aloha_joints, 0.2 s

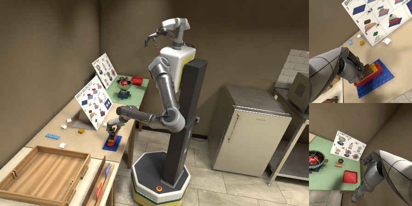R joints 15 79 16 130 76 -93 40, 502 -459 472, 0 0 -100, 100 0 0, 104, tips 9 -10 133, 25 112 135, 7 113 135, -11 113 131. L joints -53 48 16 134 -156 48 -139, 225 441 85, 1 1 -100, -93 -37 -1, 0, tips 18 -45 132, 24 -56 134, 6 -55 131, -11 -44 66. Torso joints 828. Base. Camera -467 1309 951, 38 -79 -48, -87 -48 11
[-0.933, 0.841, 0.276, 2.334, -2.717, 0.830, -2.424, 0.00, 0.018, -0.045, 0.132, 0.024, -0.056, 0.134, 0.006, -0.055, 0.131, -0.011, -0.044, 0.066, 0.254, 1.373, 0.281, 2.277, 1.321, -1.615, 0.702, 1.00, 0.009, -0.010, 0.133, 0.025, 0.112, 0.135, 0.007, 0.113, 0.135, -0.011, 0.113, 0.131, 0.828, 0.000, 0.000, 0.000]

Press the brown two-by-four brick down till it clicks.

[-0.915, 0.828, 0.242, 2.296, -2.735, 0.809, -2.430, 0.09, 0.016, -0.037, 0.135, 0.025, -0.061, 0.135, 0.007, -0.064, 0.136, -0.011, -0.044, 0.072, 0.269, 1.379, 0.267, 2.276, 1.324, -1.616, 0.709, 1.00, 0.009, -0.010, 0.133, 0.025, 0.112, 0.135, 0.007, 0.113, 0.135, -0.011, 0.113, 0.131, 0.826, 0.000, 0.000, 0.000]
